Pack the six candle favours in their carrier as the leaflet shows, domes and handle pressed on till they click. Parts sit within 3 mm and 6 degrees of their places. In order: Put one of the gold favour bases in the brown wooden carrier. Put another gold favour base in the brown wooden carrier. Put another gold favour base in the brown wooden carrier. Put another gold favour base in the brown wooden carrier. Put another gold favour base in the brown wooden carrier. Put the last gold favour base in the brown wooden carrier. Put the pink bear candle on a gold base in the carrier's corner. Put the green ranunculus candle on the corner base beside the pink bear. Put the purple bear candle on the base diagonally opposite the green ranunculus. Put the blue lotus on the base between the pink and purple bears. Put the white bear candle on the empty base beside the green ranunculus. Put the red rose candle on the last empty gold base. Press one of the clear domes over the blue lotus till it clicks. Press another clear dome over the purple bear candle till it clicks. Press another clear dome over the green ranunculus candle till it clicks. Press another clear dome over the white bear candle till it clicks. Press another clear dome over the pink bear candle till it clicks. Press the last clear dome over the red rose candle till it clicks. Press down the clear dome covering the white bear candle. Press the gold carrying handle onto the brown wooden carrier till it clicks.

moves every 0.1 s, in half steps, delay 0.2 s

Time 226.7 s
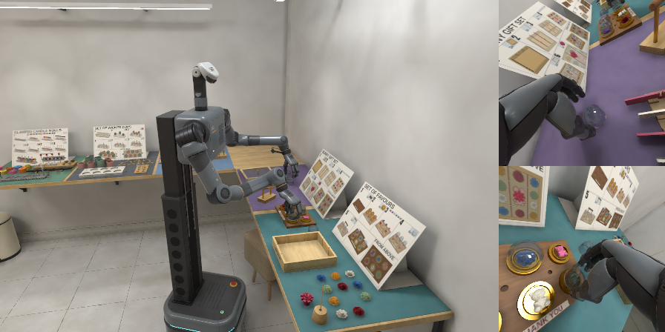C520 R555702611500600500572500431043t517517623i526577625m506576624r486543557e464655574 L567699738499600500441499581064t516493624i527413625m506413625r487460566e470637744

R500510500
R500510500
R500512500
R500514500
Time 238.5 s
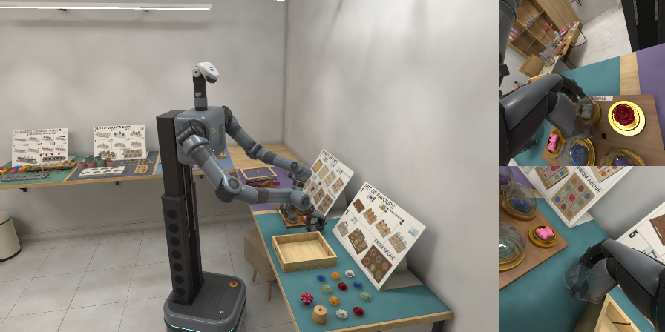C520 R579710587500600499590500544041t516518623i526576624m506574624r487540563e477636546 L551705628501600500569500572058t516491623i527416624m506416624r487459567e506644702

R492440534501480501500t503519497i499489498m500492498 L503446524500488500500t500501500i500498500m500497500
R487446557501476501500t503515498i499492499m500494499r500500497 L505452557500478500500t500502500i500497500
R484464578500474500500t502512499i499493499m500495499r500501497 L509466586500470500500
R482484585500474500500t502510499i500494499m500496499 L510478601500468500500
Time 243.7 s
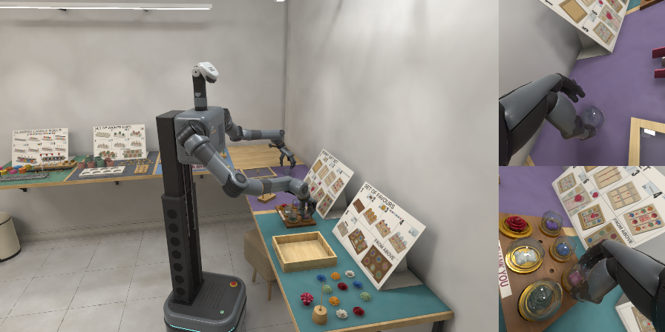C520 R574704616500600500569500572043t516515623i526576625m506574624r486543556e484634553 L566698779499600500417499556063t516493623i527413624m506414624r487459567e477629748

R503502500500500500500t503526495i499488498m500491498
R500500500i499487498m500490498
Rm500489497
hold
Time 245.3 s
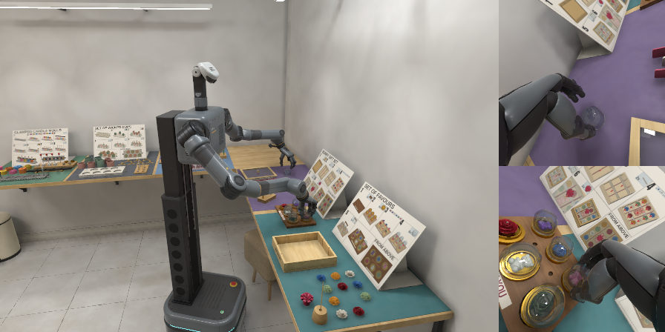C520 R574704615500600500577500563046t515513624i526577625m506574624r486543556e482636553 L567699779499600500417499555063t516493623i527413624m506414624r487459567e477629748

Rt500495500i501506500m500507500r500499502
Rt501495500i501506500m500509500r500498506
Rt501498500m500507500r500497506
Rt501500500m500503500r500498507
Rr500499505
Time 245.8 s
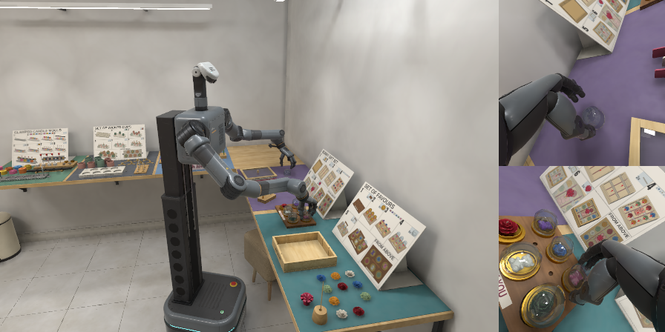C520 R574705615500600500577500563058t516508624i527583625m506583624r487542560e482636553 L567699779499600500417499556063t516493623i527413624m506414624r487459567e477629748

Rr500500504
hold
hold
R496500498
R493500498t500503500i500498500m500497500
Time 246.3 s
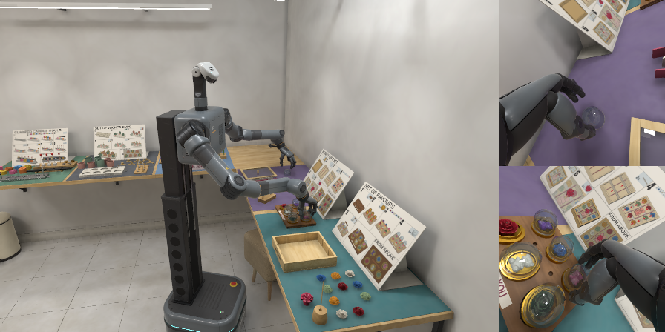C520 R574705615500600500577500563058t516509624i527584625m506584624r487540566e482636553 L567699779499600500417499556063t516493623i527413624m506414624r487459567e477629748

R494500500t500509500i499492500m500492500
Rt501502500i500499500m500499500
Rt501508500i500497500m500497500r500500499
Rt500502500i500500499r500500501
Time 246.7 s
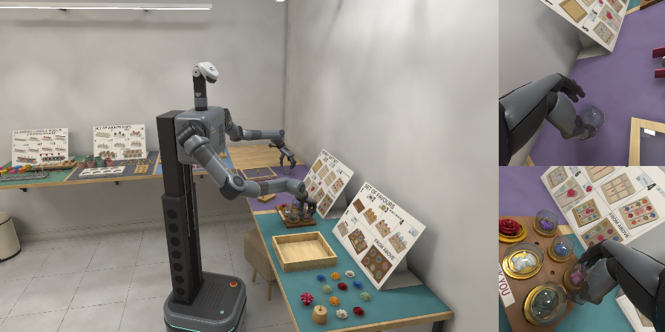C520 R573705615500600500577500563053t516512624i527581625m506581625r487540566e481636552 L567699779499600500417499556063t516493623i527413624m506414624r487459567e477629748

Rt500504500m500499500
Ri500498500m500498500r500500501
Rt501510499i500494500m500495499r500500497
Rt501517497i499491499m500492498
Rt501518497i499491499m500492498
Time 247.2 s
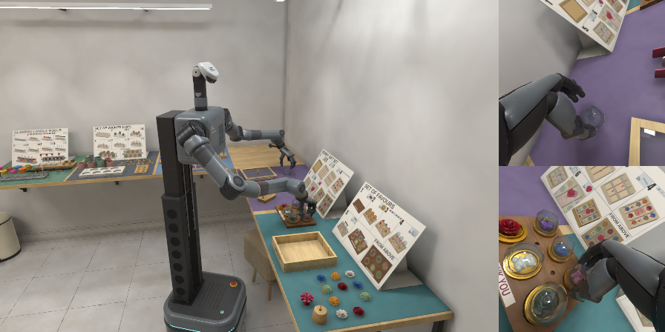C520 R573705615500600500577500563047t517516624i527580625m506579625r487540567e481636552 L567699779499600500417499556063t516493623i527413624m506414624r487459567e477629748

Rt501519497i499490499m500490498r500500497
Rr500500497
hold
Ri499490499r500500497
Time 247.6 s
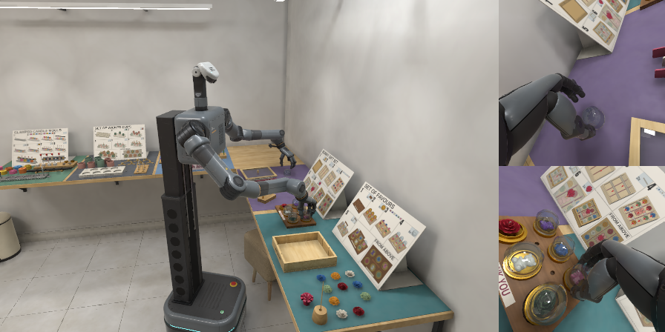C520 R573705615500600500577500563044t517517624i526578625m506578624r487540563e481636553 L567699779499600500417499556063t516493623i527413624m506414624r487459567e477629748

hold
hold
R497500497500506500500r500501498
R495498497500512500500
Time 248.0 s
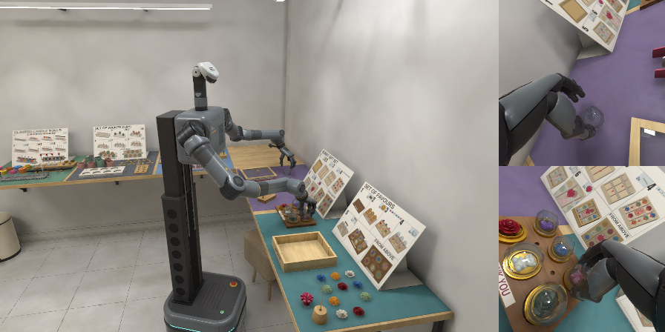C520 R573705615500600500577500563044t516517624i526578625m506578624r487540560e481636553 L567699779499600500417499556063t516493623i527413624m506414624r487459567e477629748

R496498498499510499500
Rt502514498i499492499m500493499
Rt501505500i500497500m500498500
Rt500499500i500501500m500501500r500500501
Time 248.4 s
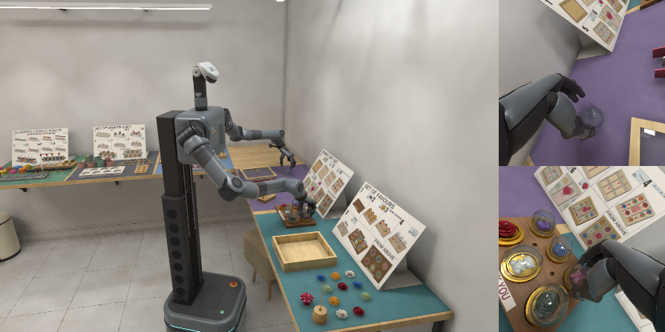C520 R572704615500600500581500559044t516517624i526578625m506578624r487541558e480638552 L567699779499600500417499555063t516493623i527413624m506414624r487459567e477629748

Rt500499500i500501500m500501500
R499500499t500498500i500502500m500502500
Rt500498500i500502500m500502500
Rt500493500i501506500m500506500r500499501
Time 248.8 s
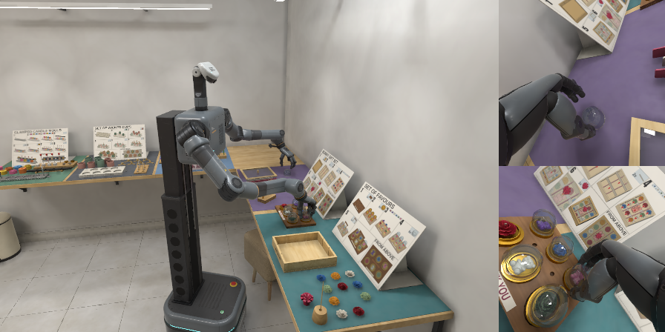C520 R572704615500600500581500559048t516515624i527580625m506580625r487541559e479638552 L567699779499600500417499556063t516493623i527413624m506414624r487459567e477629748

R500500500t500494500r500499504
Rt500496500i500502500m500503500r500499505
Rr500500506
Rm500499500
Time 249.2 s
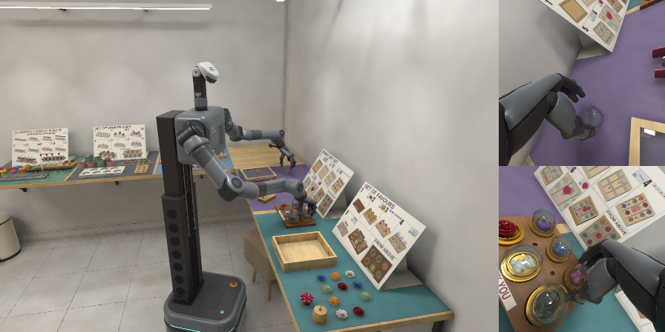C520 R572704615500600500581500559059t516510624i527585625m506585625r487540561e479638552 L567699779499600500417499556063t516493623i527413624m506414624r487459567e477629748

hold
Rr500500501
Rr500500501
hold
L500500500
L500506503
L500514503499500499500
